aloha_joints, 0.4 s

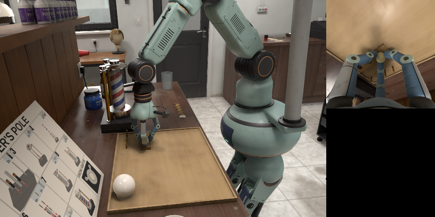R joints -21 31 106 -2 39 -1, 454 179 44, 1 1 -100, 92 40 1, 18, tips 0 -17 147, 15 9 147, -15 8 147. Torso joints 314. Base. Camera 454 982 494, -8 -92 -39, -99 10 -3
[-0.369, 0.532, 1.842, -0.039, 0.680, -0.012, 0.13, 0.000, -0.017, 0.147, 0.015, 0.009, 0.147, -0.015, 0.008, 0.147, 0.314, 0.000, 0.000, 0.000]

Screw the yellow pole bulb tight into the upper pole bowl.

[-0.370, 0.505, 1.837, -0.038, 0.712, -0.017, 0.01, 0.000, -0.007, 0.142, 0.002, 0.001, 0.139, -0.002, 0.001, 0.139, 0.314, 0.000, 0.000, 0.000]
